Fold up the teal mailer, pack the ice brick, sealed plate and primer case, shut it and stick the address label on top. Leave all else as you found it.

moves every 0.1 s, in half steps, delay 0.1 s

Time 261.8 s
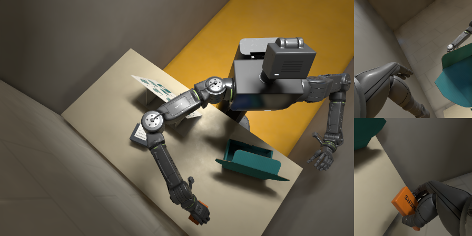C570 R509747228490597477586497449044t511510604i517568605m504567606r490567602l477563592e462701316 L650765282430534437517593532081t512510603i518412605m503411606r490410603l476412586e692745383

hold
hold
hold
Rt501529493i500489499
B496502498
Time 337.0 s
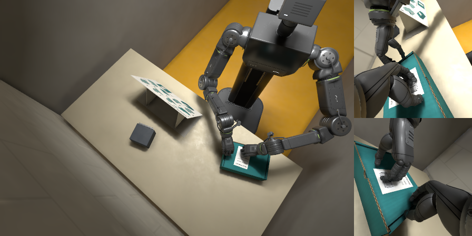C570 R555792306502599487518486403021t513523605i517556605m504556605r489557602l477559592e528772403 L584792304517599498598483488031t512483604i519440605m504439605r490438603l477437592e668737322

R495440509497500499500t498489500i500504500m500504500r500504500l500503500 L509422496501498502500t500503500i499496500m500497500r500497500l500496500
R483418527490500498500t499490499i500506500m500506500r500506500l500506500 L536414492499492507500
R468420553484498498500t501501499i500503500m500503500r500503500l500502500 L567428489499486513500t500504500i500495500m500496500r500496500l500496499
R452440572479498496500t501499499i500506500m500506500r500506500l500506500 L594450480500480520500t500505500i500494500m500495500r500495500l500495499
R442454585476498495500t501501500m500504500r500504500 L608468474500478522500i500496500r500497500l500497500
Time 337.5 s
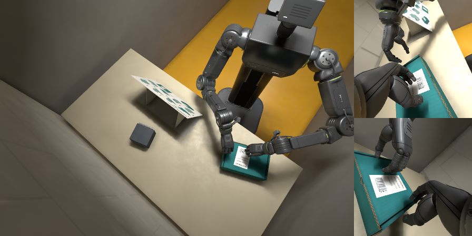C570 R552781309503599483518483403035t511513605i518561605m504561605r489561602l477563592e525771404 L588779302513599498599486492037t512485604i518436605m504436605r490435602l477434592e676731322

R437464587474498496500t501494500i500509500m500509500r500509500l500508500 L615478469499476524500t500507500i500493500m500493500r500493500l500495500
R442472579477498497500t501489500i500512500m500512500r500512500l500512498 L617482468499476524500t500503500i500497500m500497500r500497500
R461482553t500485500i500515500m500515500r500515500l500514497 L617482468499476524500t500507500i500493500m500493500r500493500l500495500
L617482468499476524500t501503500i500498500m500498500r500498500
L617480468499476524500t501508500i500493500m500493500r500493500l500493498
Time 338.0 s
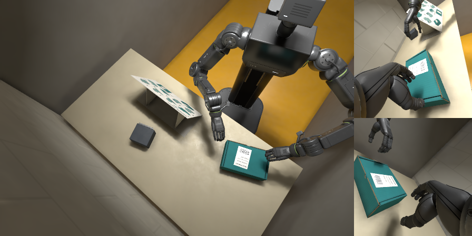C570 R541773324506594468519467407052t513507605i518572605m504572606r489573602l477574591e515771425 L609774297498600499600502507050t512492604i518429605m504430605r490429603l477428592e700726334

L603482472498478520500t500508500i500493500m500492500r500492500l500494497
L567488483499484513500t500507500i500493500
L530494494m500496500
hold
hold
